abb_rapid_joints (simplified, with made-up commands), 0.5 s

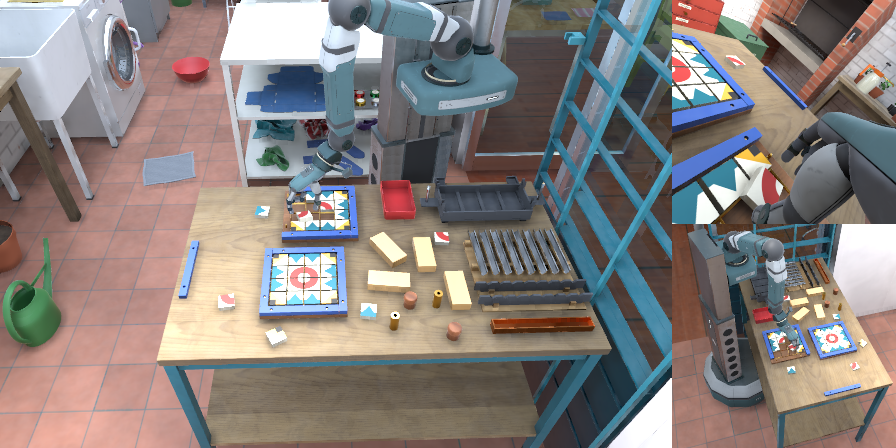R joints 81 60 123 -46 10, 156 -457 66, 12 -8 -99, 2 -100 9, 38, tips 15 10 124, 15 83 125, 6 43 74. Torso joints 818. Base. Camera 1234 -684 1067, -69 21 -70, 29 96 0
MoveAbsJ [80.7,60.5,122.7,-45.7,10.1], v10, fine, tool0;
g_MoveTo 37.8;
Set_thumb [15.0,10.3,124.2];
Set_index [14.7,82.9,125.0];
Set_middle [6.4,43.3,74.3];
Set_torso [817.8];
Set_base [0.0,0.0,0.0];

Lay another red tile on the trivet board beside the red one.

MoveAbsJ [80.6,62.5,121.6,-46.5,10.2], v20, fine, tool0;
g_MoveTo 29.0;
Set_thumb [15.0,16.3,124.2];
Set_index [14.7,76.9,124.9];
Set_middle [6.4,43.5,74.1];
